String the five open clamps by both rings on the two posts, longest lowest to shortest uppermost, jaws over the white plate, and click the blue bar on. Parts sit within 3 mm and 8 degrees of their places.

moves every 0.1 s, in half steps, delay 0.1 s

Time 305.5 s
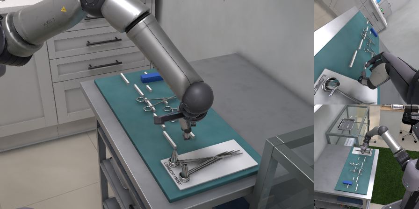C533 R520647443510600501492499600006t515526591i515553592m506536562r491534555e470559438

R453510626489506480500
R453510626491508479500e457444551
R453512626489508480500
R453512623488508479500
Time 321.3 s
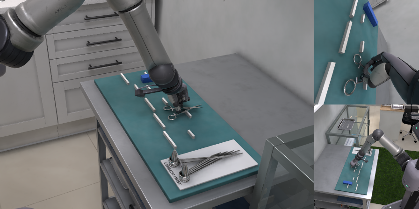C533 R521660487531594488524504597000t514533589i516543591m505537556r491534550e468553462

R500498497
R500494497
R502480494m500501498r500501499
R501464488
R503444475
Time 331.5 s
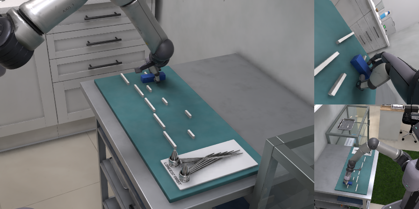C533 R500659534513598516466489594019t514517590i514562592m506536562r492534555e465560483

Ri500495500
Rt500503500i500495500
Rt500503500i500495500
Rt500504500i500499500
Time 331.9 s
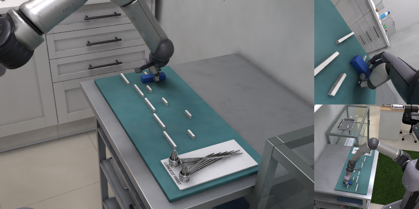C533 R500659534513598516466489594014t514519590i514556592m506536562r492534555e465560483

Rt501507498i502492496m500500499r500500499
Rt501516493i503484490m500500498r500500497
Rt503522489i505478486m500500497
Ri502479486m500500497
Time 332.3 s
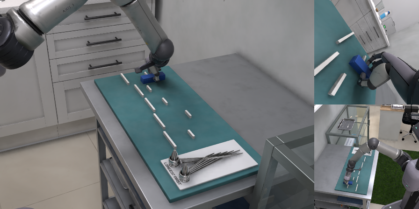C533 R500659534513598516466489594011t514521591i517554591m506536561r492534554e465560483

Rt503524488i501478486m500500497r500500498
Rt503524487m500500497r500500498
Rr500500498
Rm500500497r500500498
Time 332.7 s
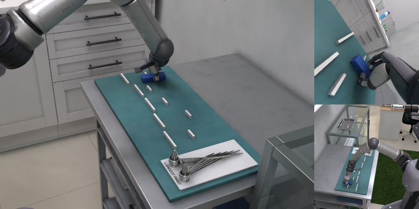C533 R500658534513598516466489594011t514522592i515554592m506536557r492534551e465560483

hold
R501500496m500500498r500501498
R501494496
R502480487
R503462471m500501499r500501499
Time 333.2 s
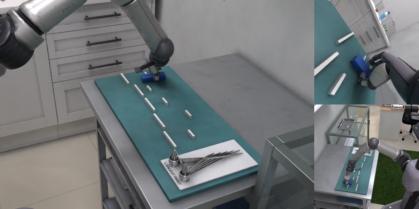C533 R500658534512598516466489594011t514522592i515554592m506536554r492535548e465559483

R507444449
R510432426500502500500
R516434411500510500500e476450464
R521448400500520500500e479456461
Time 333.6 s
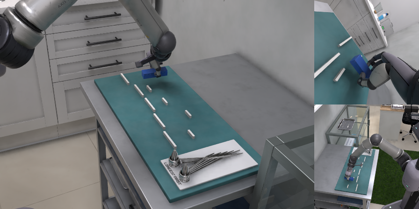C533 R501648525513598516467489594011t515522592i515554592m506537553r491536547e463553478

R525466398500534500500e483464459
R530484394500546500500e489472456
R531494393499552502500
R532500388499556502500
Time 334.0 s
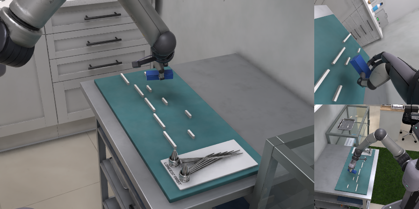C533 R505643510516598514483489598011t515522592i515554592m506537553r491536547e460546468

R531502383500556500500
R532504378500558500500
R529504371500558500500e490490476
R527504367499558502500e492496514
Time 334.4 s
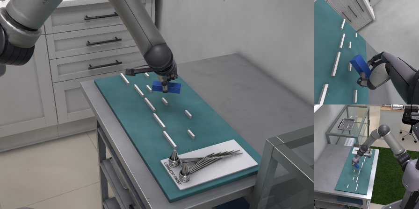C533 R511643491519598509516488598011t515522592i515554592m506537553r491536547e459542458

R525502366497556500500e495498528
R523502362498556499500t502524485m500501499r500500499e501504530
R522502357498558499500e506508519
R519502352498558499500e508510503
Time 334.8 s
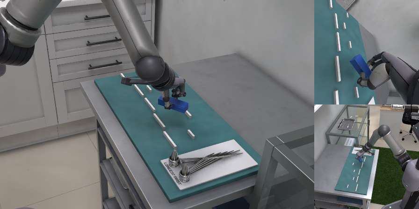C533 R515643466520598500551489585012t515522592i514554592m506538553r491536547e458542459

R514502348500558500500e512510494
R510502346500558500500e519518501
R508502346500556500500e521520498
R504502351498554499500e519518487
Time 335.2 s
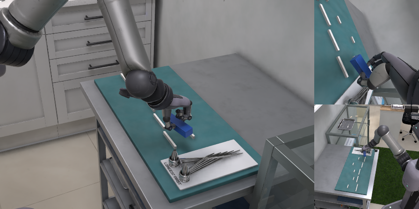C533 R517643440519598494576489563012t515522592i514554592m506538552r492536547e461545457

R500502371498546499500
R497502400498536499500
R497502434500522500500
R500502466500512500500
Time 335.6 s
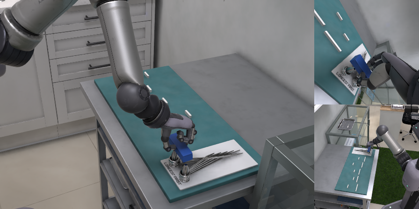C533 R517643420517598489590489542012t515522592i514555592m506538552r492536547e464548452

hold
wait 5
R501502498
hold
hold
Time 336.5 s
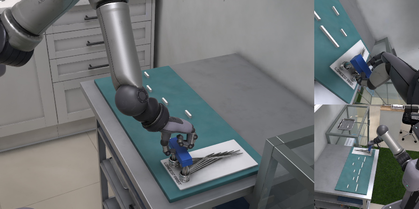C533 R517643417517598488591489539012t515522592i514555592m506538552r492536547e465549451

R501504498499500504500
R501506498498498510500
R503508500497498515500
R501510498495498518500
R501510498495498514500
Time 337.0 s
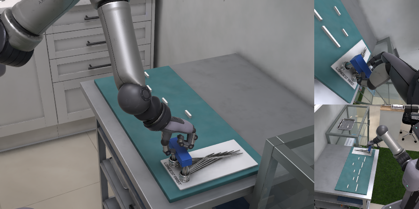C533 R517644418512598487591494540012t515522592i514555592m506538552r492536547e465549452

R501512498
R502514497499500504500
R501516496
R501516496
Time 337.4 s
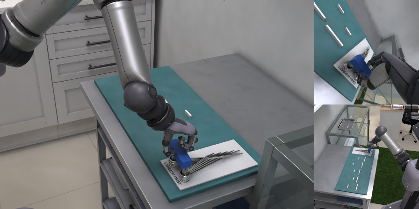C533 R517645418507599485591500541012t515522592i514555592m506538552r492536547e466550453

R502516497
R501518498
R500518497t501523484
R500518497
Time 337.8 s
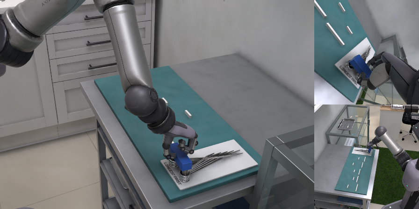C533 R517648418506599485591501540011t515522592i514555592m506538552r492536547e467551453

R498518496
R500518497
R500520497
R500522497
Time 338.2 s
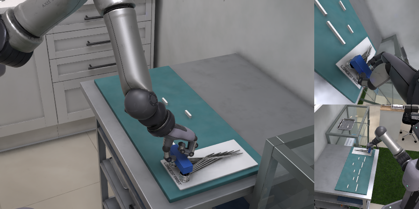C533 R517649418507599485591500540011t514523592i514555592m506538552r492536547e468552452

R500524497
R500526497t503522486i505476485
R500528497
R500530497
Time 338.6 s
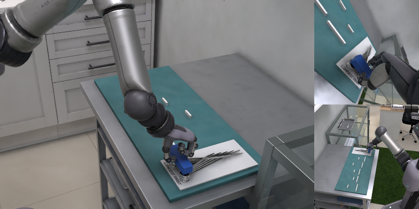C533 R517650418507599485591500540011t514523591i514556592m506538552r492536547e468553451

R498532499
R505504496500500500500
R505504496
hold
